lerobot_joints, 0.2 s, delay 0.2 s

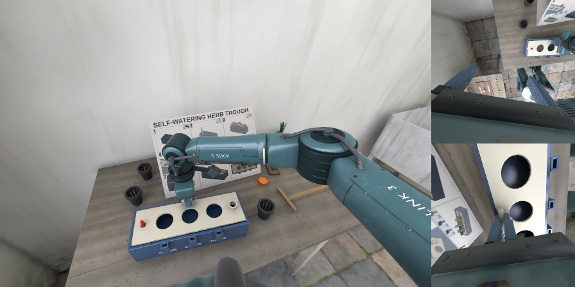R joints 84 -7 -100 73 -92 80 154, 418 112 108, -2 -1 -100, -96 -28 2, 7. L joints 15 134 2 99 136 -100 8, 305 425 485, 0 0 -100, 0 -100 0, 110. Torso joints 487. Base. Head 4 38. Camera 116 5 578, 79 5 -62, 6 -100 0
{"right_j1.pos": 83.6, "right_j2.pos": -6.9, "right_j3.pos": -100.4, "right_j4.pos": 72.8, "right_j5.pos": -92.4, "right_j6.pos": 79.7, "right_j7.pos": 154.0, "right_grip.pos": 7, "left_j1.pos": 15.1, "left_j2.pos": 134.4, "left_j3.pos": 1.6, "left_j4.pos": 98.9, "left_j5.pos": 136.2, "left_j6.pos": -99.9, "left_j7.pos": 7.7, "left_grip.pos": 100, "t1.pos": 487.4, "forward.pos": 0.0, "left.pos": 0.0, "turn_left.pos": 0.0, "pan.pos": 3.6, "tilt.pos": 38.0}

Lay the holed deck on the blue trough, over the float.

{"right_j1.pos": 82.8, "right_j2.pos": -7.0, "right_j3.pos": -100.9, "right_j4.pos": 72.1, "right_j5.pos": -92.9, "right_j6.pos": 79.1, "right_j7.pos": 153.7, "right_grip.pos": 0, "left_j1.pos": 15.2, "left_j2.pos": 134.3, "left_j3.pos": 1.6, "left_j4.pos": 98.9, "left_j5.pos": 136.2, "left_j6.pos": -99.9, "left_j7.pos": 7.7, "left_grip.pos": 100, "t1.pos": 487.5, "forward.pos": 0.0, "left.pos": -0.1, "turn_left.pos": 0.0, "pan.pos": 3.6, "tilt.pos": 38.0}
